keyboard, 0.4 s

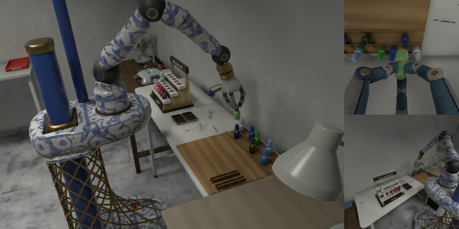R 230 596 1185, 26 96 8, 18 -13 97, 13, tips 0 -16 146, 12 7 145, -13 8 146. Base. Camera 778, -4 46 89, 100 9 0

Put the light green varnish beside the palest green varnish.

> a49 r11 w81 j1 x13 index 0 -1 0 middle 1 -1 0
